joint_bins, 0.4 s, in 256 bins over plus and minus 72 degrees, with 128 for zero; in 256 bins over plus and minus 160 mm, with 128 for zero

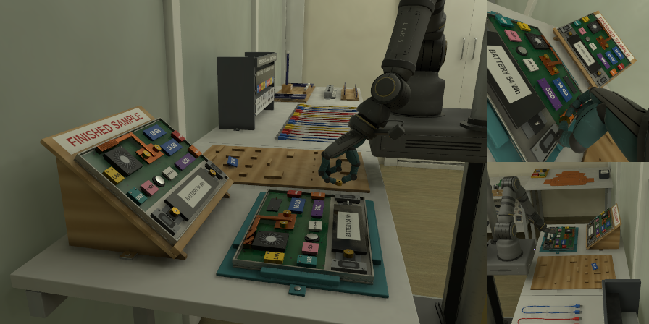R joints -85 31 -14 128 -77 23 134, 249 325 819, -5 -3 -100, 98 21 -5, 5, tips 15 27 91, 15 50 92, 6 38 53. Torso joints 559. Base. Camera 254 1166 1124, 22 -93 -30, -97 -23 -1

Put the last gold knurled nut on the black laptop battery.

124 138 129 126 111 130 150 0 128 128 128 128 128 128 128 128 128 128 128 128 128
